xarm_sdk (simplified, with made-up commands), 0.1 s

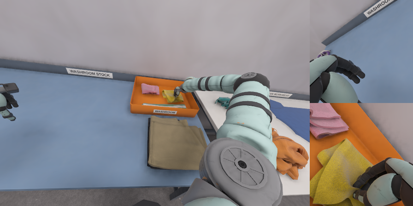R 488 -660 841, 2 -2 -100, 80 -60 3, 1, tips 11 39 102, 19 51 104, 3 54 104. L 630 89 993, 0 0 -100, -100 2 0, 53, tips 13 -7 104, 18 -72 106, 3 -72 105. Base. Head -43 31. Camera 175 -63 1296, 49 -58 -65, -66 -73 15
right.set_servo_cartesian([487.5, -659.5, 841.2, 178.4, 0.0, 53.2])
right.set_gripper_position(9)
right.move_thumb(11.4, 39.2, 102.1)
right.move_index(18.7, 51.0, 104.4)
right.move_middle(2.8, 54.4, 104.1)
left.set_servo_cartesian([630.1, 89.4, 993.1, 179.9, 0.0, -91.2])
left.set_gripper_position(556)
left.move_thumb(12.5, -6.9, 104.1)
left.move_index(17.6, -72.1, 105.6)
left.move_middle(3.1, -72.2, 105.4)
base.move(0.0, 0.0, 0.0)
head.move(-43.0, 31.4)

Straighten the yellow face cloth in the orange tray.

right.set_servo_cartesian([484.7, -658.5, 836.0, 180.0, -0.2, 53.7])
right.set_gripper_position(0)
right.move_thumb(18.3, 69.2, 82.0)
right.move_index(16.6, 29.7, 94.2)
right.move_middle(3.6, 42.8, 99.2)
left.set_servo_cartesian([630.1, 89.3, 993.0, 179.9, 0.0, -91.2])
left.set_gripper_position(558)
left.move_thumb(12.6, -6.7, 104.1)
left.move_index(17.5, -72.7, 105.3)
left.move_middle(3.2, -72.9, 105.4)
